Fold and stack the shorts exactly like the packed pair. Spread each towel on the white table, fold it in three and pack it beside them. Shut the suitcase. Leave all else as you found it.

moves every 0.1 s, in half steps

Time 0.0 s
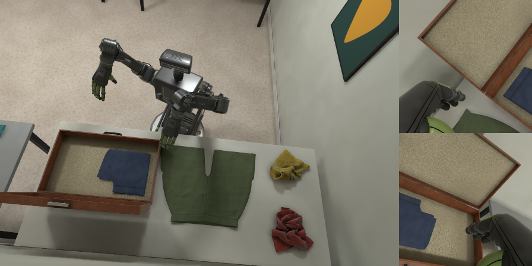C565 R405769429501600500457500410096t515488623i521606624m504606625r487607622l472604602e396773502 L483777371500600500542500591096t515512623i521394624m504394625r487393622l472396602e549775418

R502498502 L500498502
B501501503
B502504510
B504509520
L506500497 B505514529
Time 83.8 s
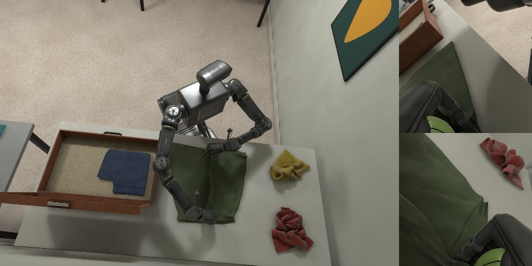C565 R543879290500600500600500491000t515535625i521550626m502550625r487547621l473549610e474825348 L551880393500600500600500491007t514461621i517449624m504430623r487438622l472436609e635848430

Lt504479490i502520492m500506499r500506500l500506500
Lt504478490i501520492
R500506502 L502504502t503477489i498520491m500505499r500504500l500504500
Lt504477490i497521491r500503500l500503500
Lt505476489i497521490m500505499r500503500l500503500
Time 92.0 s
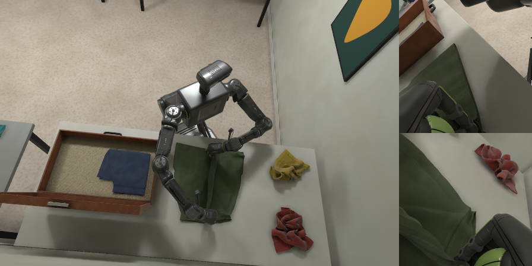C565 R543872290500600500600500491000t515537625i521551626m501550626r487547621l473549610e473822348 L553880392500600500600500491000t508452619i521454624m504438623r488451622l473450609e635848430

L497500504t509487494i498510495m501502499r499496501l498495501
L494500503t508509503i500489502m500492501r499482502l496484502
L494500503t507531506i500473503m500484502r499472501l500475501
L496498503t508537506i501469502m500483502r500470500l501476500
L497498504t507535502i500473499m500487501r502479497
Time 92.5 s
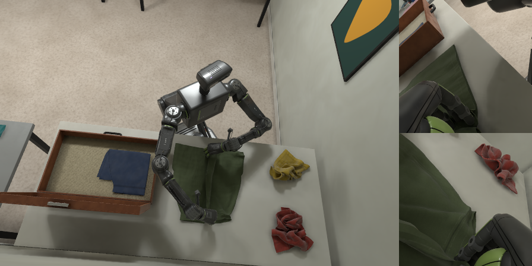C565 R543872290500600500600500491000t515537625i521551626m501550626r487547621l473549610e473822348 L552880393500600500600500491034t514476625i521433627m504422626r487427623l471425611e635848430

L497498504t503518499i500477496m500493499r502486497l501491498
L496498503t500504499i500483496m500498499r501495498l501495498
L496498503t499497500m500501500r499501501
L494498503t499493500i500503501m500501500r499508501l500503500
Lt500488500i500512503m500503500
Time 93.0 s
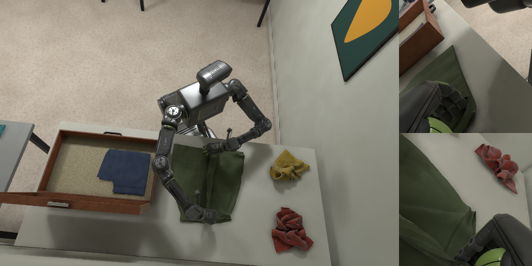C565 R543872290500600500600500491000t515537625i521551626m501550626r487547621l473549610e473822348 L551879393500600500600500491060t515489624i521411623m504416625r488417621l472417609e634848429

L496498503t501483499i500516502m500505500r500505500
L496498503t500488499r500504500l500503500
L496496503t500495500i500506500m500505500r500506500l500505500
Li500504500m500505500r500507500l500507500
Lt500502500r500506500
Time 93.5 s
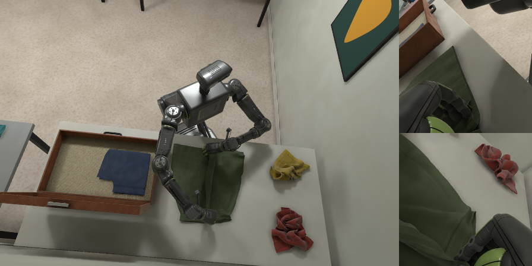C565 R542872290500600500600500491000t515537625i521551626m501550626r487547621l473549610e473822348 L550879393500600500600500491034t516474624i521428625m504423625r488427621l472425609e633848429

Lm500503500r500505500l501505500
Lt499502500
L500498502l500502500
L498496500r500501500
L496492497t500501500l500501500
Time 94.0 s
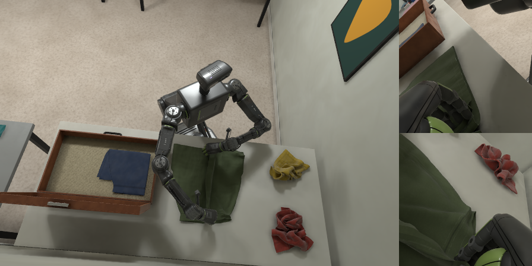C565 R543872290500600500600500491000t515537625i521551626m501550626r487547621l473549610e473822348 L549879393500600500600500491033t515476624i521429625m504426625r488432621l472430609e633848428

L497494494
L497498494t500501500
L497504496
L498506498
L498504500
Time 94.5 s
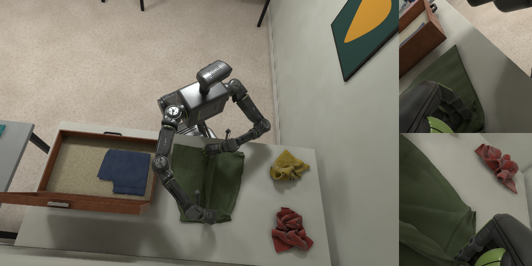C565 R543872290500600500600500491000t515537625i521551626m501550626r487547621l473549610e473822348 L548879391500600500600500491034t515477624i521429625m504426625r488432621l472431609e632848427

hold
L500500502
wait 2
Lt500501500
hold
L500502502i500499500
hold
L500502502t500501501
L500504502
hold
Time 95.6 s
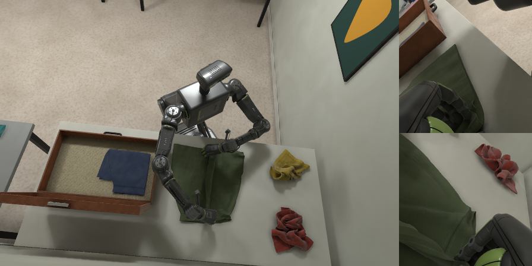C565 R543871290500600500600500491000t515537625i521551626m501550626r487547621l473549610e473822348 L548880391500600500600500491035t515478624i521429625m504426625r488432621l472431609e632848427

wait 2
Lt500493499i500503500m500502500
Lt501481496i500509499m500505499
Lt503469490i500515497m500509498r500501500
Lt503470488i500516495m500510497r500503500l500502500
Lt502480491i500514496m500509498r500505500l500505500
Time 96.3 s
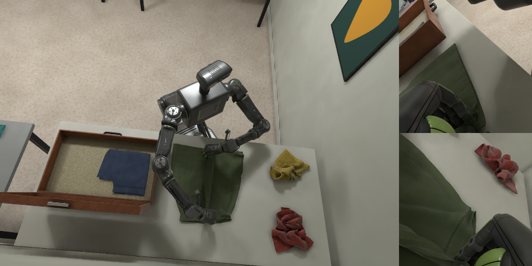C565 R543872290500600500600500491000t515537625i521551626m501550626r487547621l473549610e473822348 L548880391500600500600500491002t517454618i521440623m504435623r488433621l472431609e632849427

L503502504t501487494m500507499r500505500l500505500
Lt501486494i499513496m500506499r500504500l500505500
Lt502484493i499515495m501506499r500504500l500504500
Lm501506499l500503500
Lt502483492i499516494m500507498r500503500l500503500
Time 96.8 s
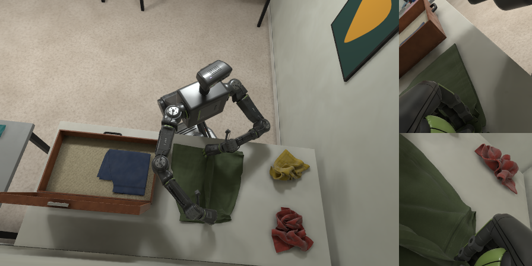C565 R543872290500600500600500491000t515537625i521551626m501550626r487547621l473549610e473822348 L548880391499600500600501491000t517454619i521440624m504439624r488440621l472439609e632849427

Lt502482491i499517494m500508498r500503500l500503500
R501494504 L501500504
R500490502 L503490504i499518494r500502500
R500484502 L503478504500500498500t502481490i499518493m500508497r500502500l500502500
R501482504 L502470502t502480490i499519493m500508497r500502500
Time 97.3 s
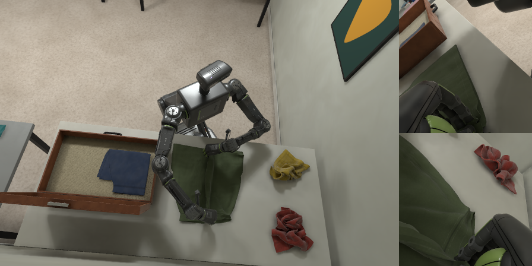C565 R542870290500600500600500491000t515537625i521551626m501550626r487547621l473549610e473821348 L549878391500600500600500491000t517454620i521441625m504440624r488444622l472442609e632847427

R499480504 L500466502t502479490m501508497r500502500
R498478502 L503464504t502479489m501509496r500502500l500501500
R500478502 L504462503t501478489i497520492r500502500l500502500
R500480502 L504462503m500510496
R500480502 L505464505
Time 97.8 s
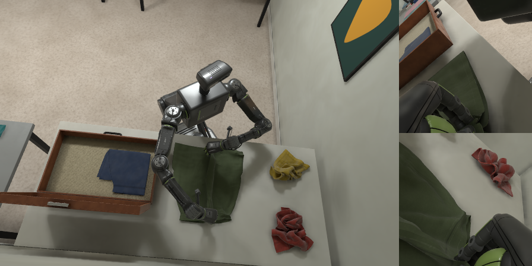C565 R542865290500600500600500491000t515537625i521551626m501550626r487547621l473549610e473819348 L549869391500600500600500491000t516454621i519440626m504441625r487446622l472445609e632842425

R500480502 L505466505t503477488i501521491r500501500
R501482504 L505468505m501510496r500502500l500501500
R501482504 L505472505
R498486502 L505480505t500476487
L503490504i493520492
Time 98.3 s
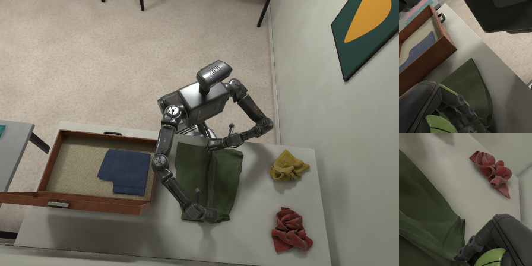C565 R542862290500600500600500491000t515537625i521551626m501550626r487547621l473549610e473818348 L550862391500600500600500491000t520455621i527442626m504442625r487448622l472446609e633839424

Ll501501500
Lm501510496
Li496521491r500501500
Li497522491
Lt502475487
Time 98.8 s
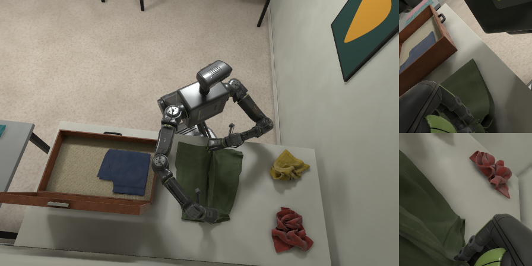C565 R542862290500600500600500491000t515537625i521551626m501550626r487547621l473549610e473818348 L550861391500600500600500491000t518455621i522441626m504443626r487449622l473447609e633838424

Lm500510495
Lr500501500l500501500
Lt500474486m500510495
Lr500501500l500501500
Ll500501500
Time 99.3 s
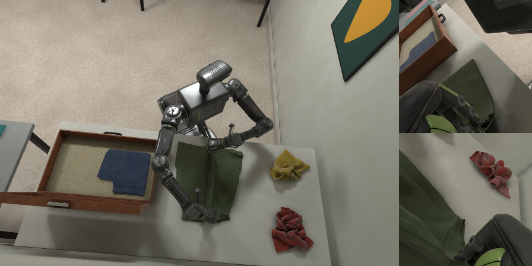C565 R542862290500600500600500491000t515537625i521551626m501550626r487547621l473549610e473818348 L550861391500600500600500491000t517452621i528444626m504446624r487450622l473448609e633839424

Lt503476487
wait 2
Li491520491r500501500
Lm501508497
hold
Li490518492
